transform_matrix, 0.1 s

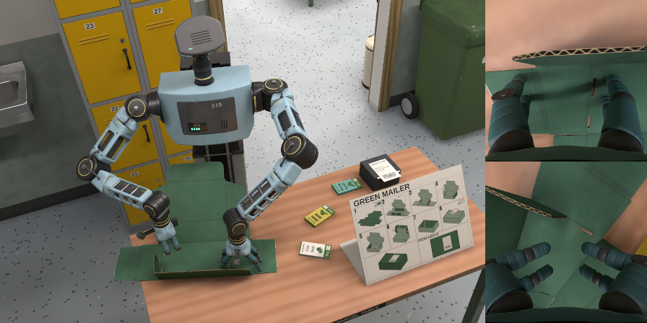R 385 -184 865, 0 0 -100, -90 -44 0, 36, tips 19 -26 110, 19 26 110, -19 26 110, -19 -26 111. L 446 65 814, 1 0 -100, -9 -100 0, 112, tips 19 67 132, 19 -66 131, -19 -66 131, -19 66 131. Base. Camera 1525 137 2223, -76 -2 -65, 4 100 -8
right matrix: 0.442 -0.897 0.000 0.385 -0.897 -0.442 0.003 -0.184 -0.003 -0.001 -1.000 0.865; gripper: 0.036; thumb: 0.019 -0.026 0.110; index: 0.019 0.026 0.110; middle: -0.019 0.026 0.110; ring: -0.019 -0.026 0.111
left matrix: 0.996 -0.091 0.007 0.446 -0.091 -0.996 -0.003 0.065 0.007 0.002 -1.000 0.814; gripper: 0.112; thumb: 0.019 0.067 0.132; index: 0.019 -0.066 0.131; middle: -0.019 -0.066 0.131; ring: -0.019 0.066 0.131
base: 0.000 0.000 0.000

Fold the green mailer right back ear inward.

right matrix: 0.262 -0.965 -0.001 0.390 -0.965 -0.262 0.004 -0.172 -0.004 0.000 -1.000 0.854; thumb: 0.019 -0.027 0.110; index: 0.019 0.026 0.111; middle: -0.019 0.027 0.111; ring: -0.019 -0.027 0.110
left matrix: 0.997 -0.082 -0.003 0.443 -0.082 -0.997 0.001 0.067 -0.003 -0.001 -1.000 0.811; gripper: 0.101; thumb: 0.018 0.064 0.132; index: 0.019 -0.059 0.134; middle: -0.019 -0.058 0.134; ring: -0.019 0.052 0.136
